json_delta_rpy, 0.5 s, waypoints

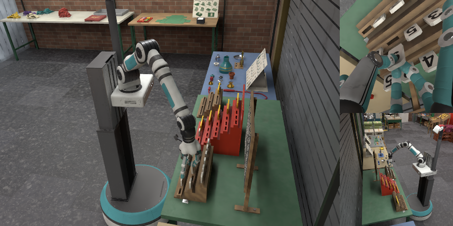R 485 -458 177, 10 -1 -99, 99 -8 10, 5, tips 0 -10 146, 98 -32 141, 7 9 146, -6 8 146, -98 -32 141. Base. Camera 569 -1501 1144, -15 83 -54, 99 15 -5

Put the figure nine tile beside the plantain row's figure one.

{"arm": {"position": {"x": 2.0, "y": 92.3, "z": 59.9}, "rotation": {"roll": 0.1, "pitch": 0.1, "yaw": 0.1}, "grip": 0.00, "thumb": {"thumb_x": 0.0, "thumb_y": 13.9, "thumb_z": -8.9}, "index": {"index_x": -6.8, "index_y": 2.2, "index_z": 3.6}, "middle": {"middle_x": -7.0, "middle_y": -9.8, "middle_z": -6.9}, "ring": {"ring_x": 7.8, "ring_y": -11.1, "ring_z": -7.4}, "little": {"little_x": 6.7, "little_y": 2.1, "little_z": 3.6}}, "base": {"forward": 0.0, "left": -0.3, "turn_left": 0.0}}
